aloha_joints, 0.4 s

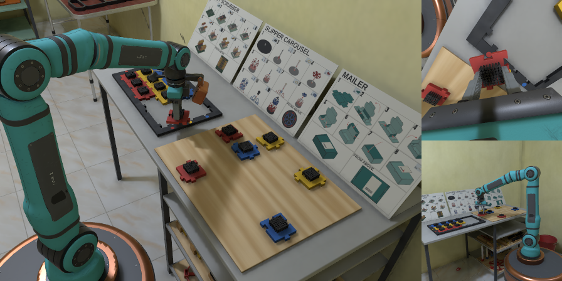R joints -13 -3 117 -1 66 60, 584 123 88, 0 -1 -100, 72 69 0, 41. Camera -84 -807 893, 51 58 -63, 76 -66 2
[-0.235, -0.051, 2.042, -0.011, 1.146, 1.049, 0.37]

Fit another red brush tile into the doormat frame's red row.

[-0.452, 0.046, 1.940, 0.000, 1.152, 1.976, 0.28]
